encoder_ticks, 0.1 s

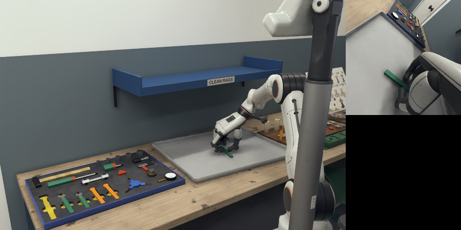R joints 24 32 82 15 89 -149, 659 -111 823, 15 1 -99, 15 99 3, 12, tips 24 43 154, 25 91 156, 9 61 105, -14 57 94, -31 55 85. Torso joints 344. Base. Camera -526 694 1436, 87 -39 -29, -41 -91 -1
2320,2415,2979,2222,3056,357,12,24,43,154,25,91,156,9,61,105,-14,57,94,-31,55,85,344,0,0,2048

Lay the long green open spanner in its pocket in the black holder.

2320,2415,2980,2223,3054,357,10,24,45,154,25,89,156,9,62,104,-14,57,94,-30,55,84,343,0,0,2048
